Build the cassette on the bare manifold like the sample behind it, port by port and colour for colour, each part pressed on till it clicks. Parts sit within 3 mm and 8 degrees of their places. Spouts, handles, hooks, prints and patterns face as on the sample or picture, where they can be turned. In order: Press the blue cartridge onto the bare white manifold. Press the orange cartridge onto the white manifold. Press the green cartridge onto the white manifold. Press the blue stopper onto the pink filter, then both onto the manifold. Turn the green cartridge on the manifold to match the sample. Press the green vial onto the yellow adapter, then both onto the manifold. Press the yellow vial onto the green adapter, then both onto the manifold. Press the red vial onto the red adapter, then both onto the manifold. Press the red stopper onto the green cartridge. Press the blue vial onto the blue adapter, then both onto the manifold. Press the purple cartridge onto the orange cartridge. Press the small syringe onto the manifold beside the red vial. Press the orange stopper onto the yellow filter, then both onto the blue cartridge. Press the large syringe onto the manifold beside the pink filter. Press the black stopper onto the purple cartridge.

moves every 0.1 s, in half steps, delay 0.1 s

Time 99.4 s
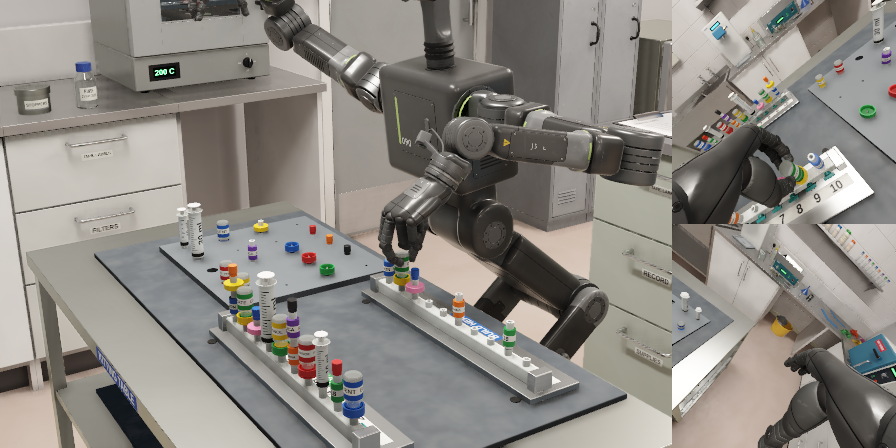C519 R432564804500600500413500450096t515488623i521606624m504606625r487607622l472604602e467579857 L523642616495600502588503547014t515469623i524438625m505441624r490457556l478458551e622609640

hold
hold
hold
hold
L502526499501500497500
L503514501500500500500
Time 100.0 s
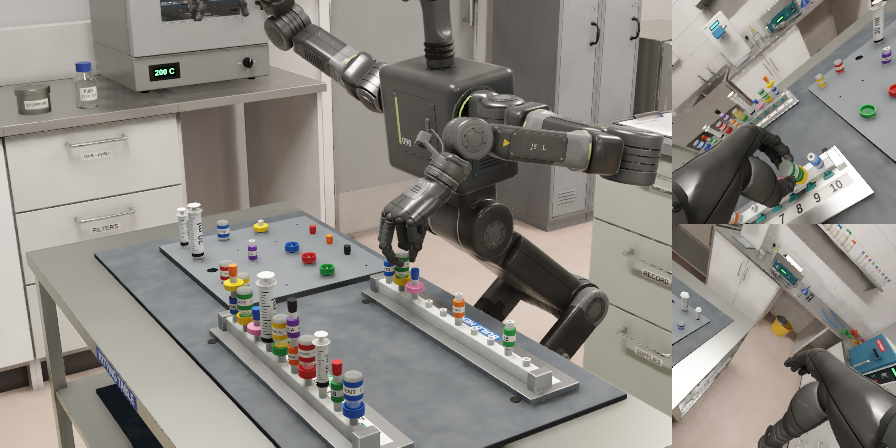C519 R432564804500600500413500450096t515488623i521606624m504606625r487607622l472604602e467579857 L523642616496600502588503547014t515468623i524438625m505441625r490457556l478458551e622609640

L501504502
L498496501
L498494501
hold
hold
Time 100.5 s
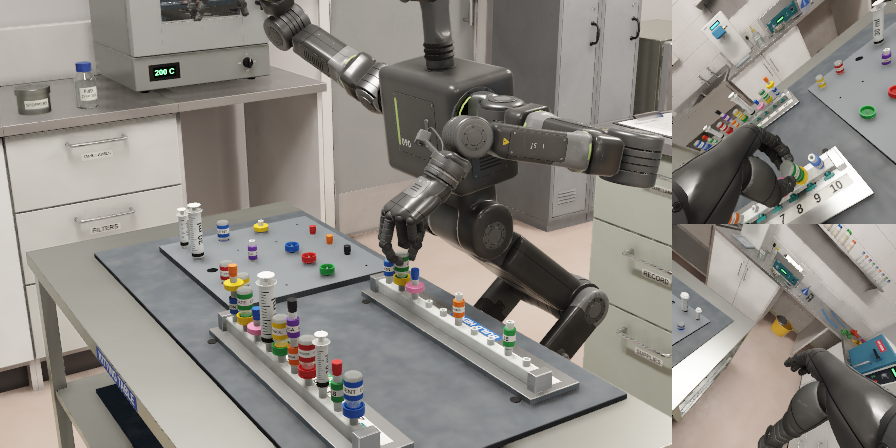C519 R432564803500600500413500450096t515488623i521606624m504606625r487607622l472604602e467579857 L523642616496600502588503547014t515468624i524438626m505441625r490457556l478458551e622609640

L501498502t503479492i498511496m500510495
L500500500t501493498i499504499m500504499
Lt500501500i500499500m500499500
Lt500501500i500499500m500499500
Lt500501500i500498500m500498500
L498498501t500502500i500498500m500498500
L498486501t500505500i500494500m500493500r500501501l500501501
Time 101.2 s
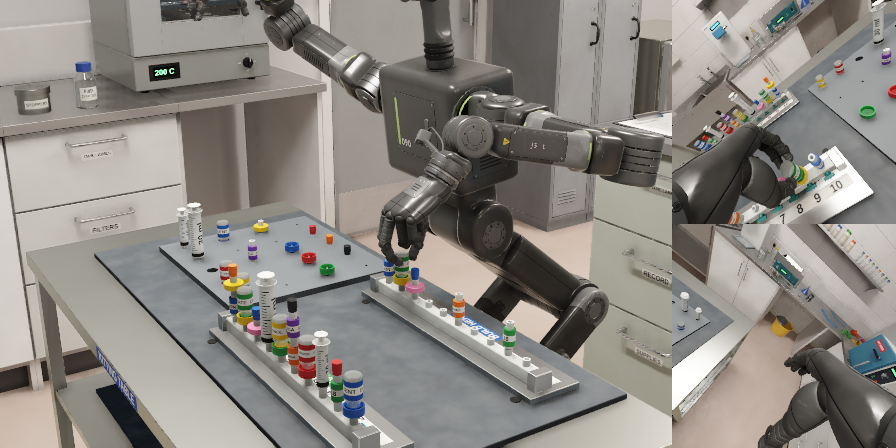C519 R432564804500600500413500450096t515488623i521606624m504606625r487607622l472604602e467579857 L523642616496600502588503547019t514471624i525436626m505439625r490457556l478458551e622609640

L498472501500502500500t500510500i500490500m500488500r500502504
L490456503498510501500t501511501i499489500m501487500l501502505
L478446505498520501500m501491500r500501507l501501504
L449452510500530500500l501502504
L421468516499536498500t500501500r500500504l501502503e420492462
